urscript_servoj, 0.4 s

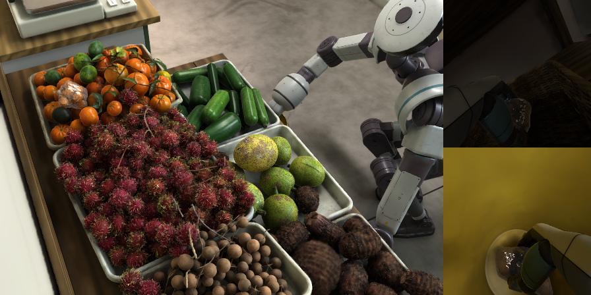R joints 77 50 -69 85 -139 53 -104, 685 -319 49, -33 28 -90, 79 -44 -42, 56, tips 22 23 153, 29 98 154, 6 102 154. L joints 65 30 -28 92 -14 -66 64, 900 337 252, 26 17 -95, -83 -47 -31, 63, tips 21 -17 153, 30 -98 154, 6 -101 154. Torso joints 14. Camera 879 1419 1907, 0 -70 -72, -100 0 0
servoj([1.3383, 0.8708, -1.2004, 1.4913, -2.4294, 0.9251, -1.8114]) # right
rq_move(134) # right
set_thumb([0.022, 0.023, 0.153]) # right
set_index([0.029, 0.098, 0.154]) # right
set_middle([0.006, 0.102, 0.154]) # right
servoj([1.1366, 0.5228, -0.4886, 1.6130, -0.2410, -1.1440, 1.1139]) # left
rq_move(121) # left
set_thumb([0.021, -0.017, 0.153]) # left
set_index([0.030, -0.098, 0.154]) # left
set_middle([0.006, -0.101, 0.154]) # left
set_torso([0.014])

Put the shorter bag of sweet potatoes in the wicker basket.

servoj([1.3393, 0.8699, -1.2004, 1.4914, -2.4300, 0.9270, -1.8110]) # right
rq_move(166) # right
set_thumb([0.024, 0.042, 0.150]) # right
set_index([0.030, 0.081, 0.152]) # right
set_middle([0.006, 0.097, 0.153]) # right
servoj([1.1369, 0.5204, -0.4865, 1.5994, -0.2319, -1.1357, 1.1111]) # left
rq_move(153) # left
set_thumb([0.022, -0.040, 0.149]) # left
set_index([0.030, -0.084, 0.153]) # left
set_middle([0.006, -0.094, 0.153]) # left
